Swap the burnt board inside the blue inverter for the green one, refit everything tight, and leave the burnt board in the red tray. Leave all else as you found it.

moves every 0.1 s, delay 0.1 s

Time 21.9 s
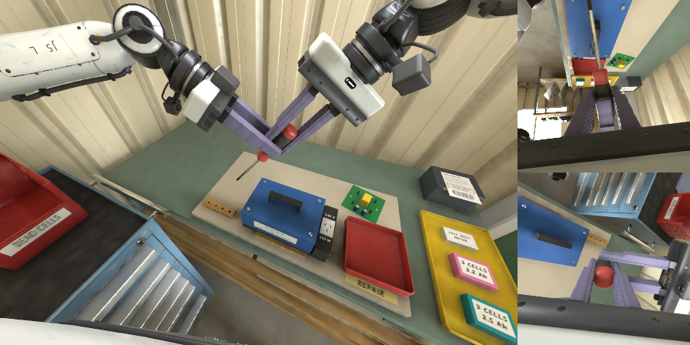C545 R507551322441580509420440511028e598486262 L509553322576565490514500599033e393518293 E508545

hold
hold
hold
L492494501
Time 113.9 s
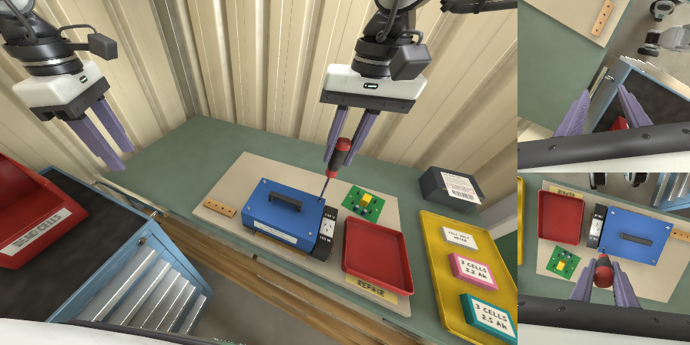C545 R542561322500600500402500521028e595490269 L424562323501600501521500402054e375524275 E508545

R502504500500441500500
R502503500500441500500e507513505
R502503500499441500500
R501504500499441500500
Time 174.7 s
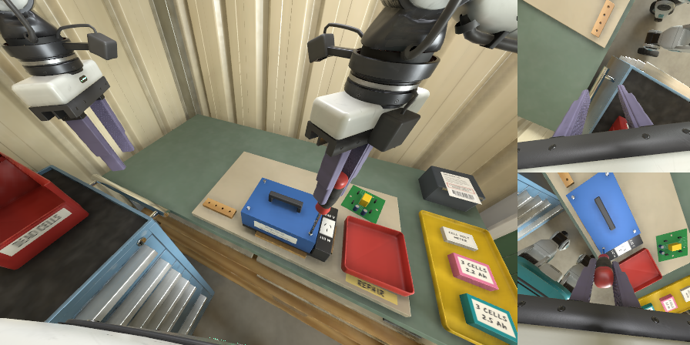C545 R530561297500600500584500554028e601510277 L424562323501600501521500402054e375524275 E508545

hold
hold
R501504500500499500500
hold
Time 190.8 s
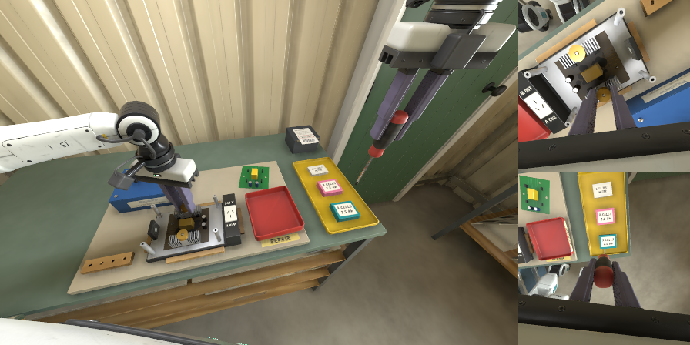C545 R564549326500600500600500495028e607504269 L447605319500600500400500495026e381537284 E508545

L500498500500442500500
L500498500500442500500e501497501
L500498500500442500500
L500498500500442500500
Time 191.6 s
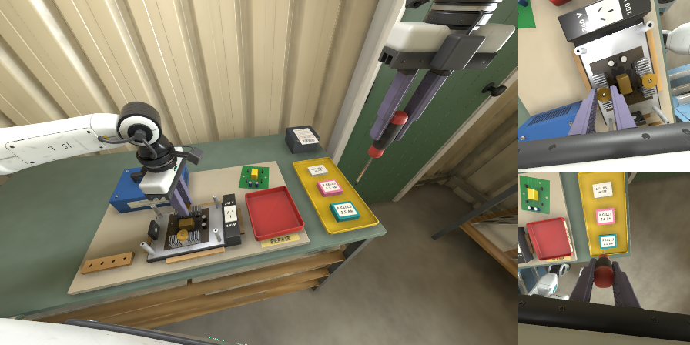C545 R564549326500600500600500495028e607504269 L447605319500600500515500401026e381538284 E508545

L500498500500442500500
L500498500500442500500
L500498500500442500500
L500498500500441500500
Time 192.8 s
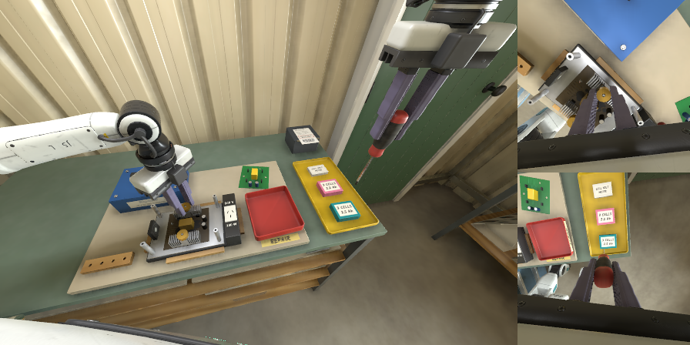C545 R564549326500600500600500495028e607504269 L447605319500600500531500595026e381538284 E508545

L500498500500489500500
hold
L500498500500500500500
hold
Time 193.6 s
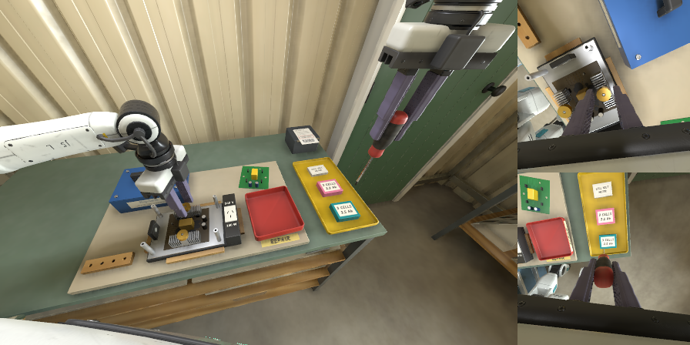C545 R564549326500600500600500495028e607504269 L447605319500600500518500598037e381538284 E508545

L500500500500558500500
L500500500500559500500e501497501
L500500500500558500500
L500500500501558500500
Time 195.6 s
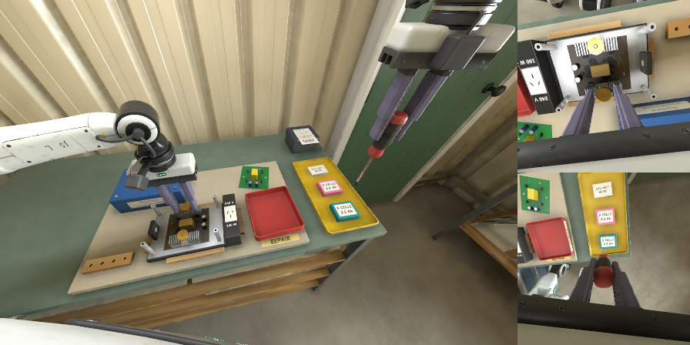C545 R564549326500600500600500495028e607504269 L447605319501600500400501502037e381537284 E508545

L500500500500555500463
L499500500500534500500
L499500500500511500500
hold
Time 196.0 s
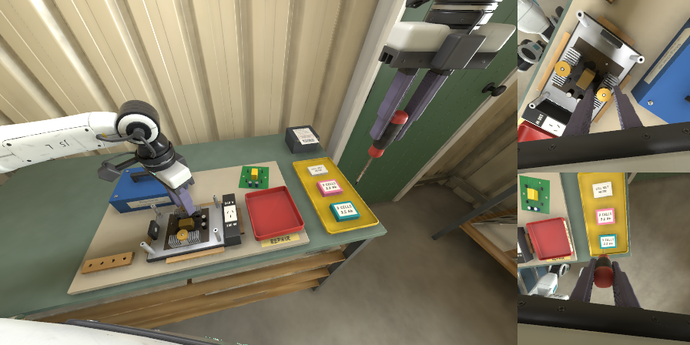C545 R564549326500600500600500495028e607504269 L447605319500600500420500560037e381537284 E508545

hold
L500500500500500500500
L500500500500496500500
L500500500500475500500
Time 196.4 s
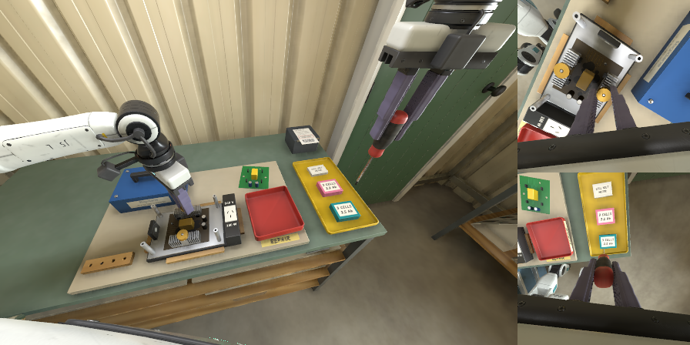C545 R564549326500600500600500495028e607504269 L447605319500600500421500561026e381537284 E508545

L500500500500453500500
L500500500500444500500e500499500
L500500500500442500500
L500500500500442500500
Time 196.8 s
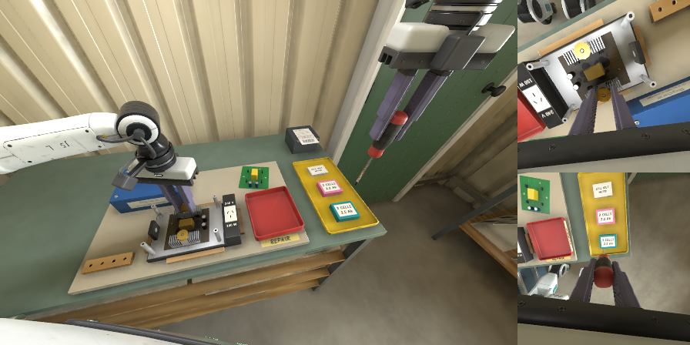C545 R564549326500600500600500495028e607505269 L447605319500600500400500496026e381538284 E508545

L500500500500442500500
L500500500500442500500e501498501
L500500500500441500500
L500500500500441500500
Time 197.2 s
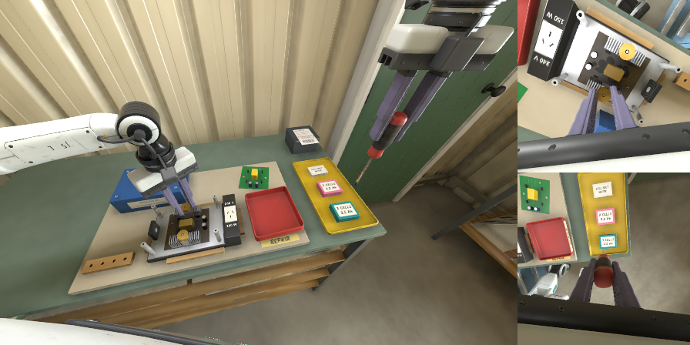C545 R564549326500600500600500495028e607505269 L447605319500600500440500420026e381538284 E508545

L500500500500442500500
L499500500500442500500e500499500
L499500500500442500500
L499500500500442500500
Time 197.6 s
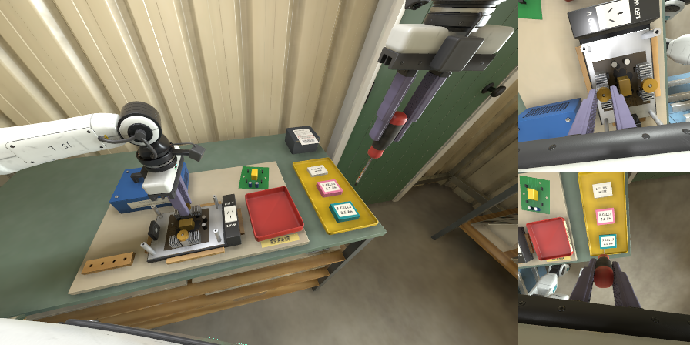C545 R564549326500600500600500495028e607505269 L447605319500600500525500403026e381538284 E508545

L500500500500441500500
L500500500500441500500e499497500
L500500499500442500500
L500500499500442500500
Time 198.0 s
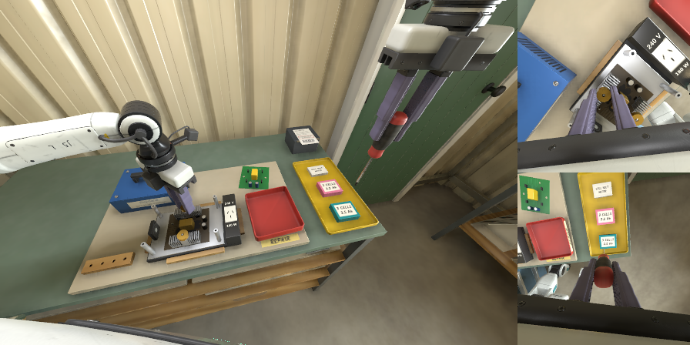C545 R564549326500600500600500495028e607504269 L447605320499600500591500459026e381538284 E508545

L500500499500442500500
L500500499500442500500
L500500499500442500500
L500500499500442500500e500498500
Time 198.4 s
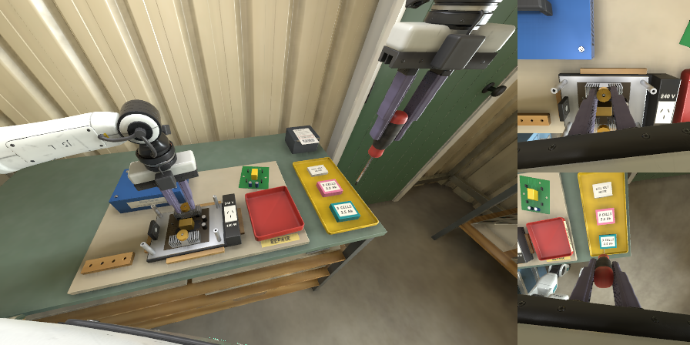C545 R564549326500600500600500495028e607504269 L447604319500600500584500555026e381538284 E508545

L500500499500441500500
L500500499500441500500
L500500499500446500500
L500500500500467500500
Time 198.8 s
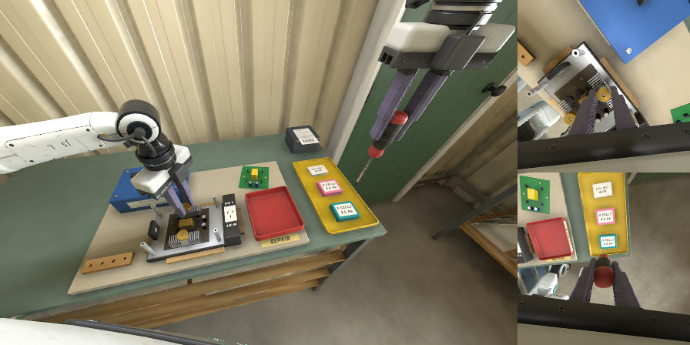C545 R564549326500600500600500495028e607504269 L447604319500600500521500598026e381538284 E508545

L500500500500489500500
L500500500500498500500
hold
L500500500500500500511
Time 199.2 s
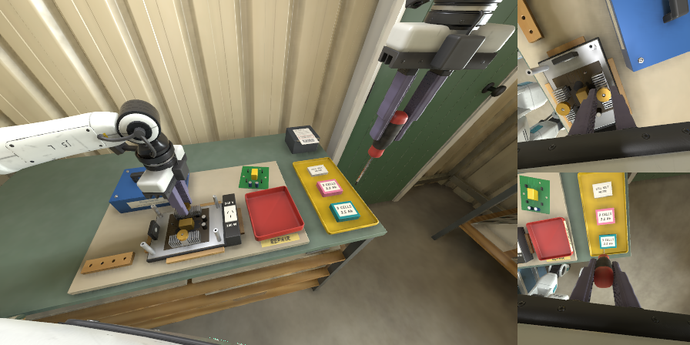C545 R564549326500600500600500495028e607504269 L447604319500600500501500600026e381539284 E508545

hold
hold
hold
L500500500500504500500
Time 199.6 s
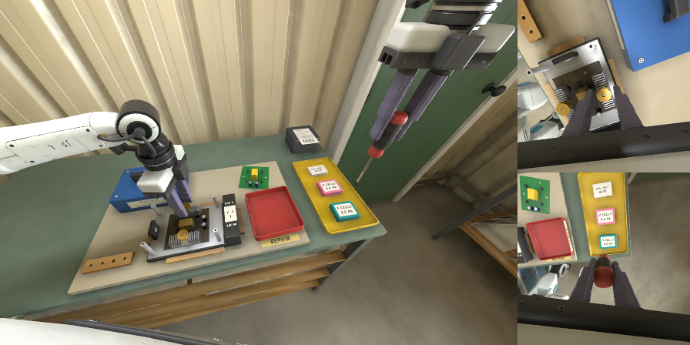C545 R564549326500600500600500495028e607504269 L447604319500600500501500600037e381539284 E508545

L500500500500525500500
L500500500500547500500e499495500
L500500500500556500500
L500499500500558500500
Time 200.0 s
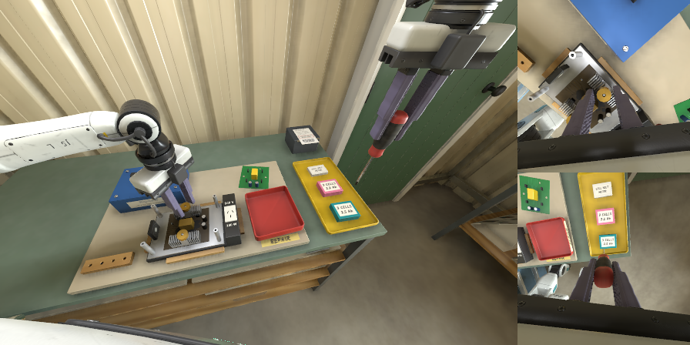C545 R564549326500600500600500495028e607504269 L447604319500600499548501588037e381537284 E508545

L500500500500559500500
L500500500500558500500
L500500500500558499500
L500500500500558499500e499497499
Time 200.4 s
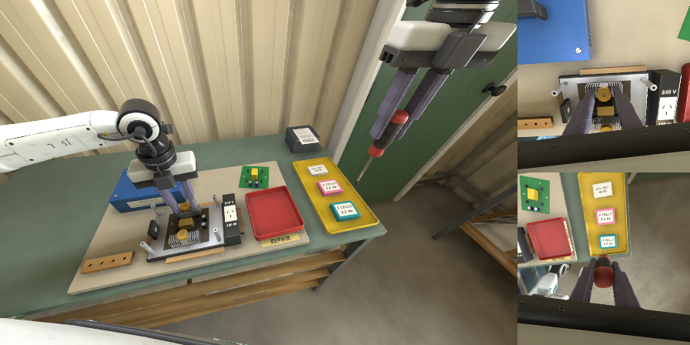C545 R564549326500600500600500495028e607504269 L447604319499600500598501518037e381538284 E508545

L500500500500558500500
L500500500501558500500
L500500500500558500500
L500500500500558500500
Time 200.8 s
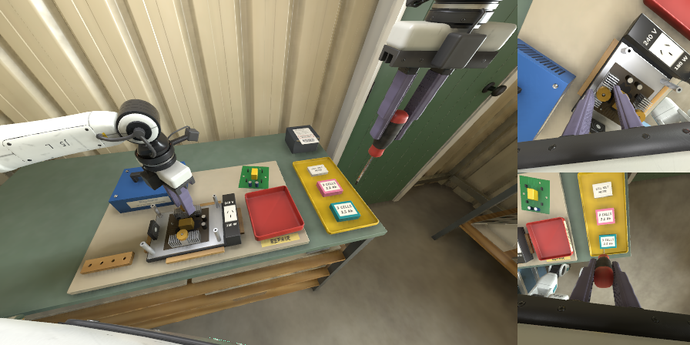C545 R564549326500600500600500495028e607504269 L447604319500600500576501435037e381537284 E508545

L500500500500559500500
L500500500500559500500e500497500
L500500500500558500500
L500500500500558500500
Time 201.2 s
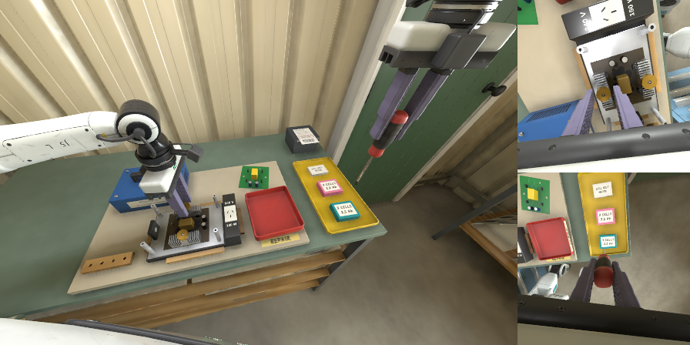C545 R564549326500600500600500495028e607504269 L447604319500600501496501400037e381537284 E508545

L500500500500558500500
L500500500500558500500
L500500500500558500500e500498500
L500500500500558500500
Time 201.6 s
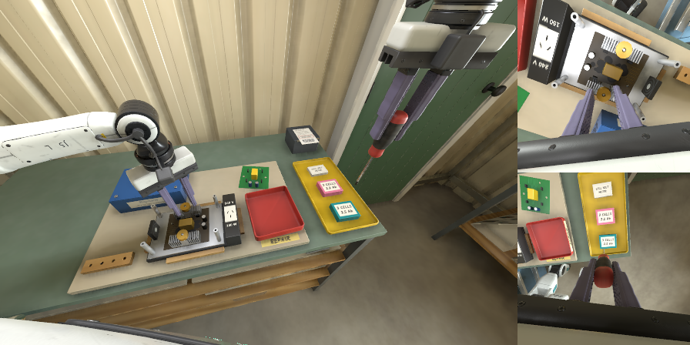C545 R564549326500600500600500495028e607504269 L447604319500600501420501440037e381538284 E508545

L500500500500558500500
L500500500500558501500
L500500500500558501500
L500500500500554500463e501497501
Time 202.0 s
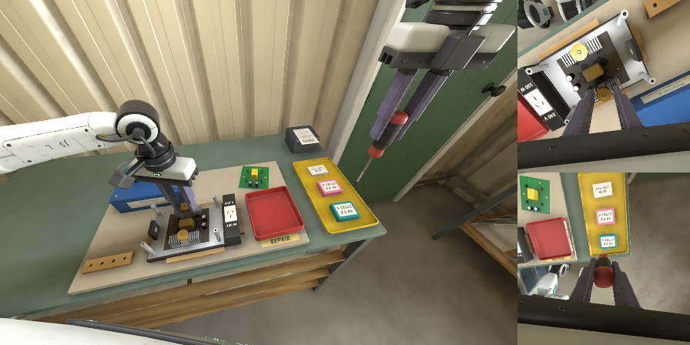C545 R564549326500600500600500495028e607504269 L447604319500600500403500525037e381538284 E508545

L500500500500534500500
L500500500500512500500
hold
hold
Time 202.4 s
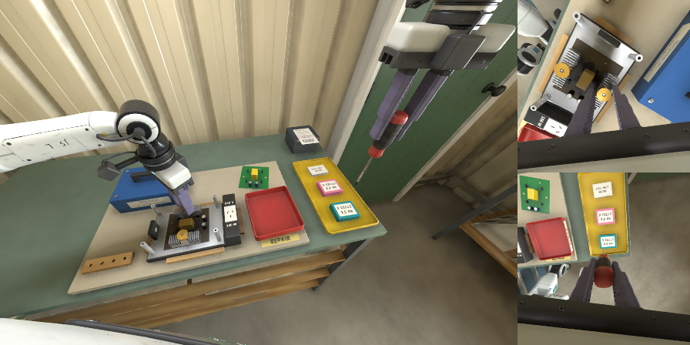C545 R564549326500600500600500495028e607504269 L447604319500600500421500562026e381537284 E508545

hold
L500500500500496500500
L500500500500475500500
L500500500500453500500
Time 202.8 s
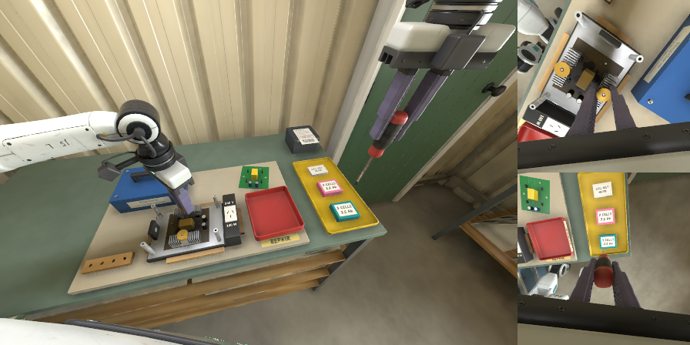C545 R564549326500600500600500495028e607504269 L447604319500600500417500556025e381537284 E508545

L500500500500443500500
L500500500500442500500
L500500500500442500500e501497501
L500500500500442500500
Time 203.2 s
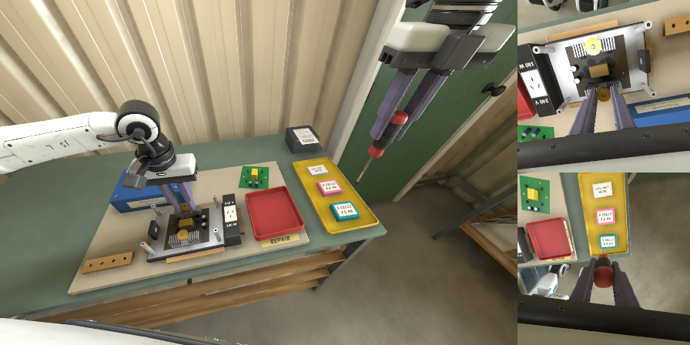C545 R564549326500600500600500495028e607504269 L447604319500600500407500463025e381537284 E508545

L500500500500442500500
L500500500500442500500
L500500500500441500500
L500500500500441500500e501498501
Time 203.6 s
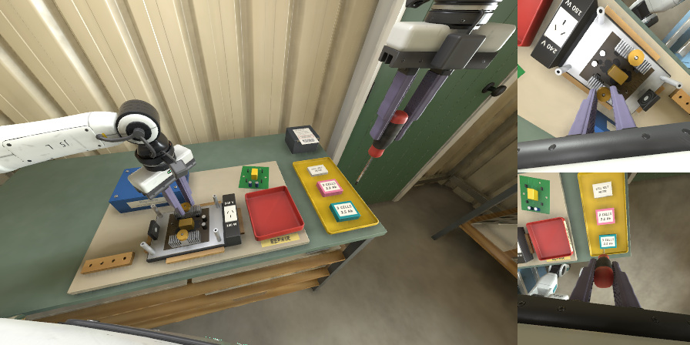C545 R564549326500600500600500495028e607504269 L447604319500600500460500408025e381537284 E508545

L500500500500442500500
L500500500500442500500
L500500500500442500500
L500500500500441500500
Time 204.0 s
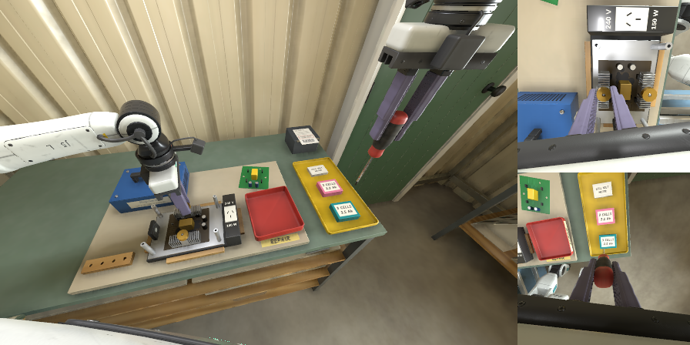C545 R564549326500600500600500495028e607504269 L447604319500600500546500411025e381538284 E508545

L500500500500441500500e501498501
L500500500500442500500
L500500500500442500500
L500500500500442500500
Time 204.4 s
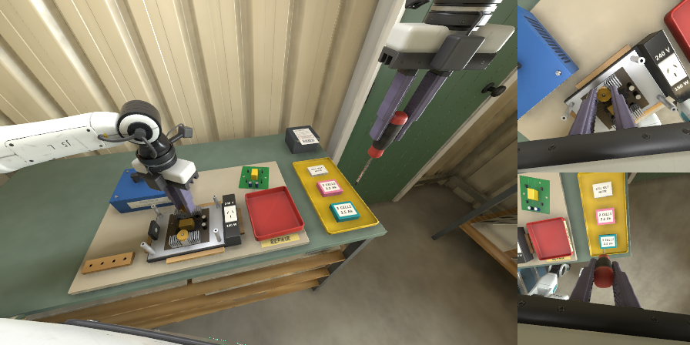C545 R564549326500600500600500495028e607504269 L447605319500600500598500480025e381538284 E508545

L500500500500442500500
L500500500500442500500e498497499
L500500500500442500500
L500500500500441500500
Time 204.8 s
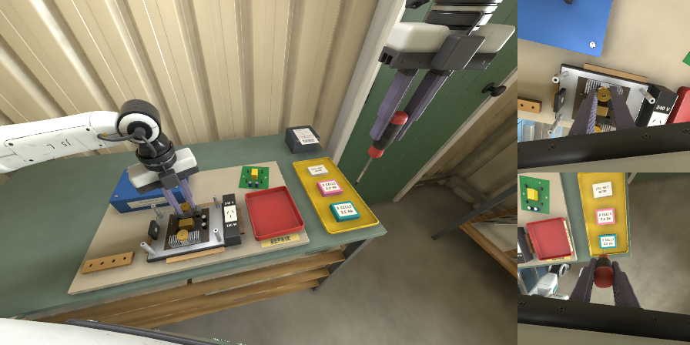C545 R564549326500600500600500495028e607504269 L447604319500600500577500564025e381537284 E508545

L500500500500441500500
L500500500500446500512
L500500500500467500500
L500500500500488500500
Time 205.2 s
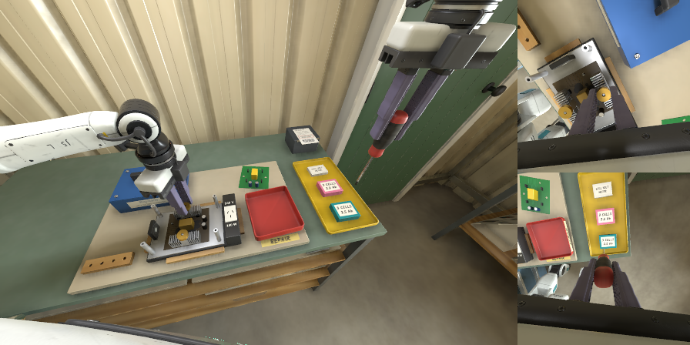C545 R564549326500600500600500495028e607504269 L447604319500600500503500600025e381538284 E508545

hold
L500499500500505500500
L500499500500526500500
L500500500500547500500e501497501
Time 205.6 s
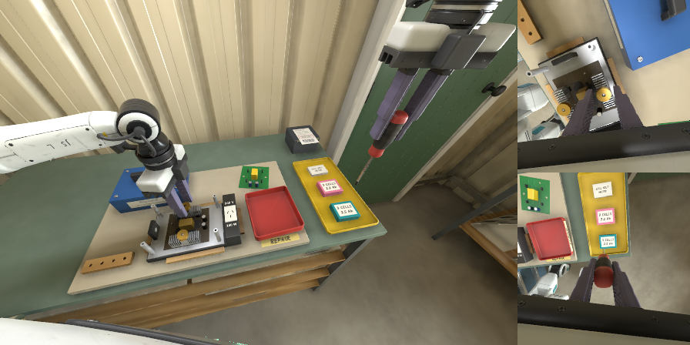C545 R564549326500600500600500495028e607504269 L447604319500600500509500600037e381538284 E508545

L500501500500556500500
L500500500500558500500
L500500500500558500500
L500500500500558500500
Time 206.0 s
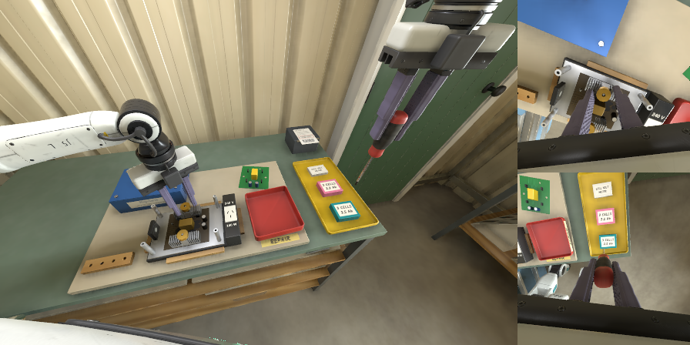C545 R564549326500600500600500495028e607504269 L447604319500600500581501559037e381538284 E508545

L500500500500558500500e498496499
L500500500500559499500
L500500500500559499500
L500500500500558500500
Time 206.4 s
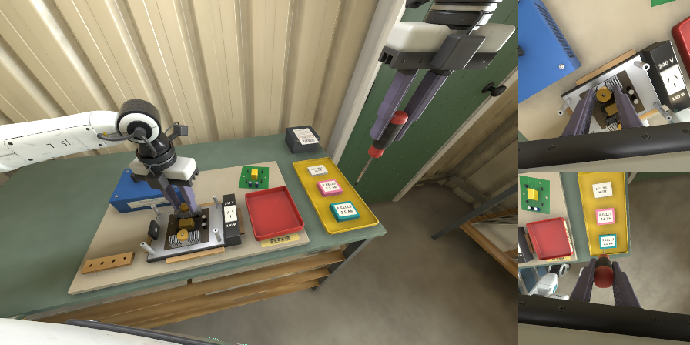C545 R564549326500600500600500495028e607504269 L447604319500600500596500473037e381537284 E508545

L500500500500558500500
L500500500500558500500
L499500500500558500500e500497500
L500500500500558500500
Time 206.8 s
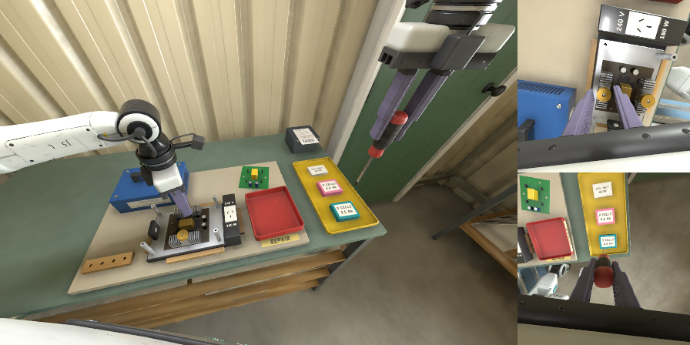C545 R564549326500600500600500495028e607504269 L447604319500600500540500408037e381538284 E508545

L500500500500558500500
L500500500500558500500
L500500500500558500500
L500500500500558500500e500498500
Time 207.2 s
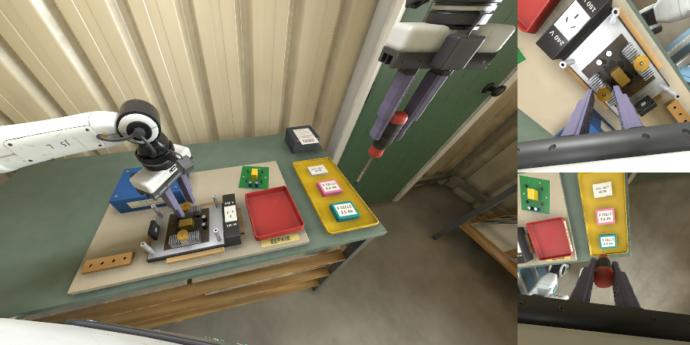C545 R564549326500600500600500495028e607504269 L447604320500600500454500411037e381538284 E508545

L500500500500558500500
L500500500500558500500
L500500499500558500500
L500500500500559500500
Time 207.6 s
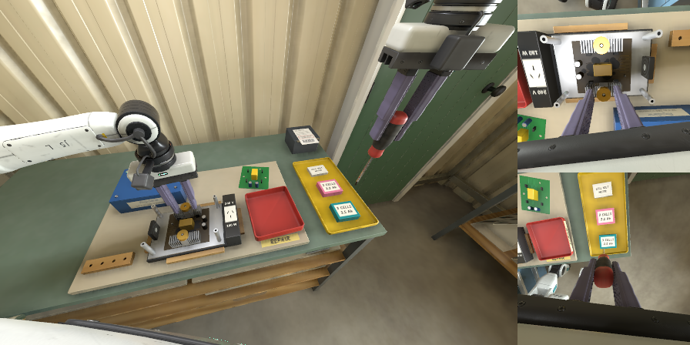C545 R564549326500600500600500495028e607504269 L447604319500600500402500480037e381538284 E508545

L500500500500559500500e501497501
L500500500500554500463
L500500500500533500500
L499500500500511501500
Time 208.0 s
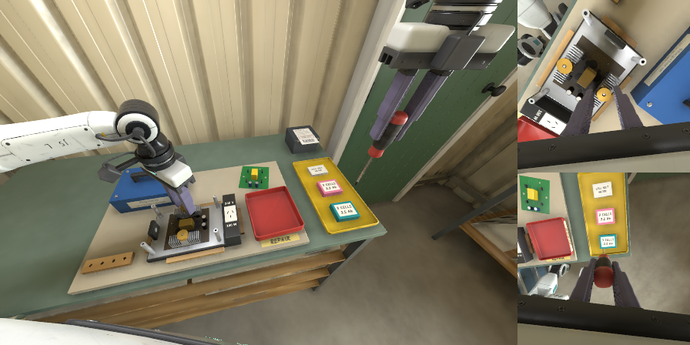C545 R564549326500600500600500495028e607504269 L447604319501600500420501560037e381537284 E508545

hold
L500500500500500500500
hold
hold
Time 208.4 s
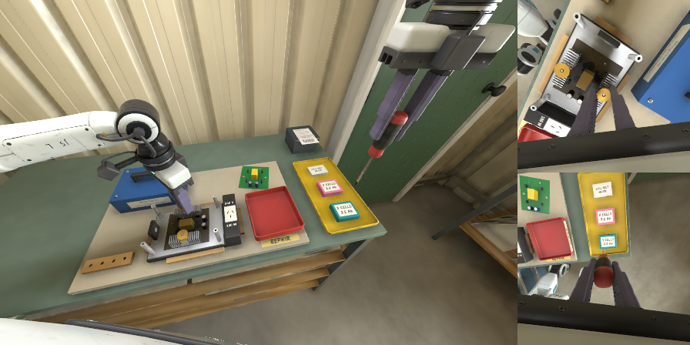C545 R564549326500600500600500495028e607504269 L447604319500600500421500561024e381537284 E508545

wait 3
L500501500
hold
hold
L500501500500475500500
L500501500500450500500
L500501500500442500500
L500501500500442500500e498497499
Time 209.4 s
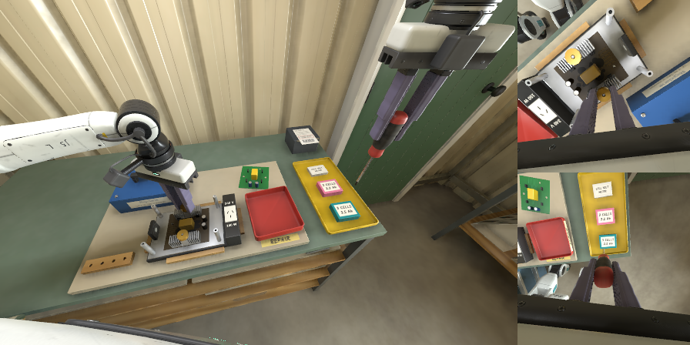C545 R564549326500600500600500495028e607504269 L447604319500600500400500507024e381538284 E508545

L500501500500442500500
L500501500500441500500
L500501500500441500500
L499501500500442500500
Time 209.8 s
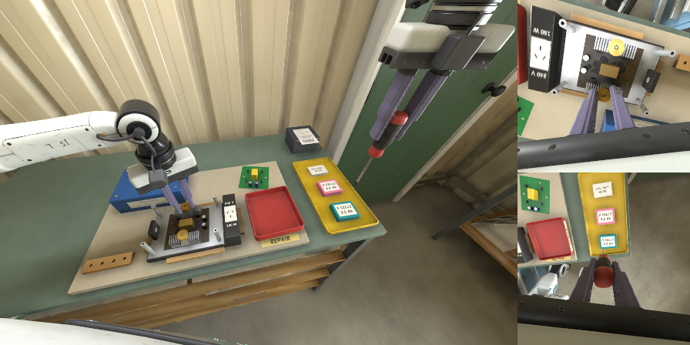C545 R564549326500600500600500495028e607504269 L447604319500600500424500434024e381537284 E508545

L499501500500442500500
L499501500500442500500e500499500
L499501500500442500500
L499501500500441500500
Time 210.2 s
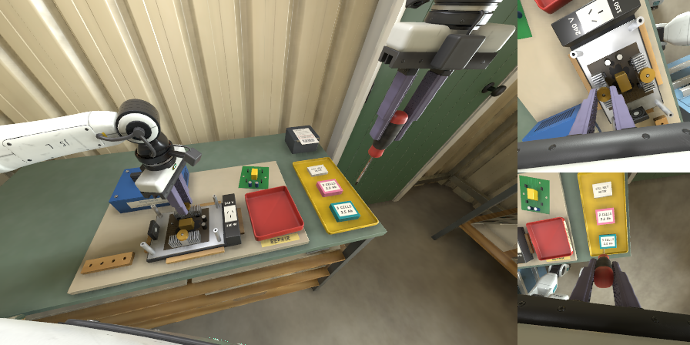C545 R564549326500600500600500495028e607504269 L447604319500600500503500400024e381537284 E508545

L499501500500441500500
L499501500500442500500e500499500
L499501500500442500500
L499501499500441500500
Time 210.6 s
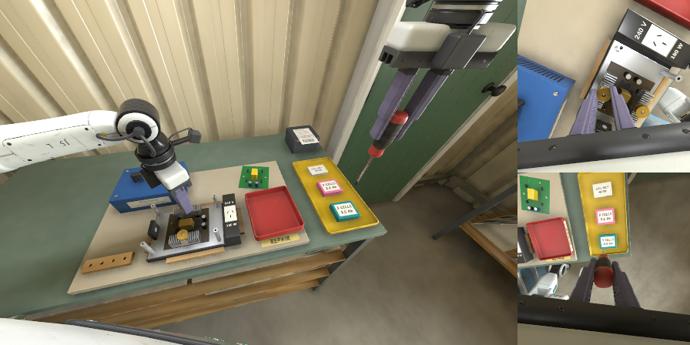C545 R564549326500600500600500495028e607504269 L447604320500600500580500440024e381537284 E508545

L499501499500441500500
L500501499500442500500
L500501499500442500500e501498501
L500501499500442500500
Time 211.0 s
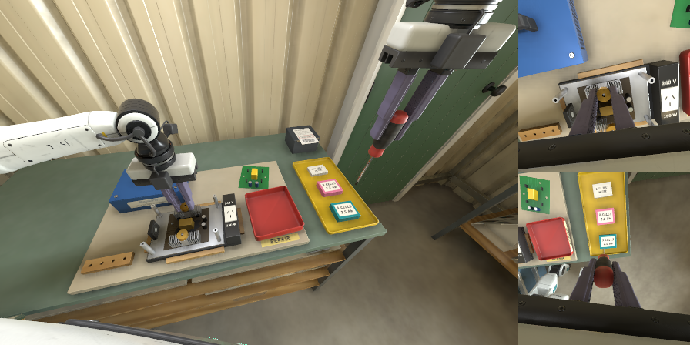C545 R564549326500600500600500495028e607504269 L447604319500600500597500525024e381538284 E508545

L500501499500442500500
L500501499500442500500
L500501499500442500500
L500501499500446500513e500498500
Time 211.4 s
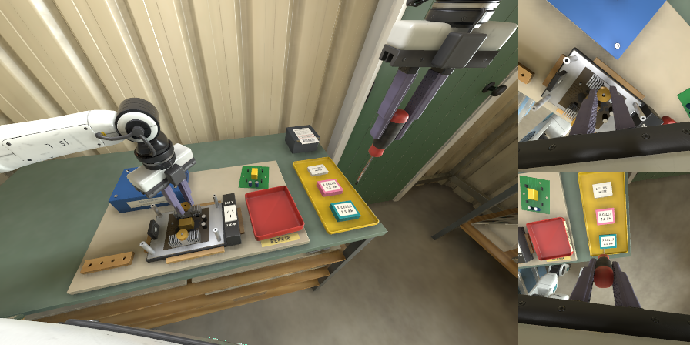C545 R564548326500600500600500495028e607504269 L447604319500600500542500591024e381538284 E508545

L500501500500466500500
hold
hold
L500500500500504500500
